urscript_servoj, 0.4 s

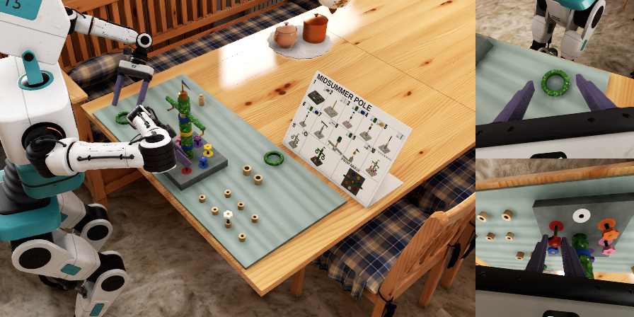R joints 103 34 -113 127 57 -74 99, 460 -114 94, 51 1 -86, -3 100 -1, 28. L joints 90 61 -112 80 134 -91 57, 359 302 61, -49 -51 -70, -72 69 0, 91. Torso joints 276. Base. Camera 96 -1437 1351, 29 68 -68, 92 -39 0
servoj([1.7942, 0.5970, -1.9658, 2.2130, 1.0023, -1.2928, 1.7208]) # right
rq_move(199) # right
servoj([1.5724, 1.0667, -1.9607, 1.4021, 2.3397, -1.5937, 0.9956]) # left
rq_move(74) # left
set_torso([0.276])
set_base([0.000, 0.000, 0.0000])

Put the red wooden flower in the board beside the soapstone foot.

servoj([1.7449, 0.5864, -1.9895, 2.1996, 0.9383, -1.2805, 1.7441]) # right
rq_move(208) # right
servoj([1.5715, 1.0651, -1.9607, 1.3998, 2.3403, -1.5943, 0.9949]) # left
